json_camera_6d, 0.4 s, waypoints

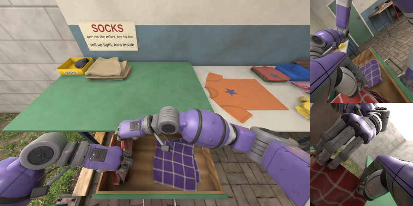R -125 148 440, -39 49 78, -92 -15 -36, 0, tips 16 46 122, 21 59 126, 4 56 124, -13 53 122. L -114 231 366, 26 64 72, -97 18 18, 0, tips 10 -49 120, 22 -53 125, 5 -61 126, -13 -53 122. Base. Head 0 48. Camera 1283, 0 -67 -74
{"right": {"position": [-0.125, 0.148, 0.440], "rotation": [0.060, 0.859, -0.508, -0.920, -0.149, -0.361], "gripper": 0.000, "thumb": [0.016, 0.046, 0.122], "index": [0.021, 0.059, 0.126], "middle": [0.004, 0.056, 0.124], "ring": [-0.013, 0.053, 0.122]}, "left": {"position": [-0.114, 0.231, 0.366], "rotation": [0.012, 0.744, -0.668, -0.966, 0.181, 0.185], "gripper": 0.000, "thumb": [0.010, -0.049, 0.120], "index": [0.022, -0.053, 0.125], "middle": [0.005, -0.061, 0.126], "ring": [-0.013, -0.053, 0.122]}, "base": [0.000, 0.000, 0.000], "head": [-0.001, 0.837]}

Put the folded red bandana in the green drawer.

{"right": {"position": [-0.024, 0.196, 0.489], "rotation": [0.007, 0.860, -0.510, -0.890, -0.227, -0.395], "gripper": 0.000, "thumb": [0.016, 0.051, 0.120], "index": [0.021, 0.050, 0.122], "middle": [0.004, 0.054, 0.123], "ring": [-0.013, 0.053, 0.122]}, "left": {"position": [-0.023, 0.279, 0.414], "rotation": [0.010, 0.744, -0.669, -0.997, 0.058, 0.049], "gripper": 0.000, "thumb": [0.019, -0.075, 0.105], "index": [0.019, -0.034, 0.115], "middle": [0.005, -0.046, 0.119], "ring": [-0.012, -0.052, 0.121]}, "base": [0.000, 0.000, 0.000], "head": [-0.001, 0.835]}
